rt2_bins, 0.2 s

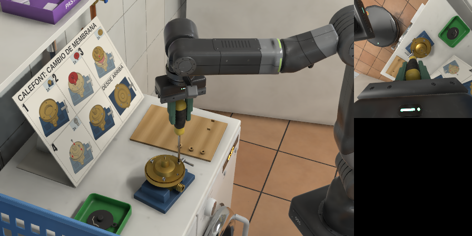R 482 -222 241, 0 0 -100, 100 -6 0, 29. Camera 923 725 1152, -31 -68 -66, -91 40 1

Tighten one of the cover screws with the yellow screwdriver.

0 128 128 128 127 128 42 210
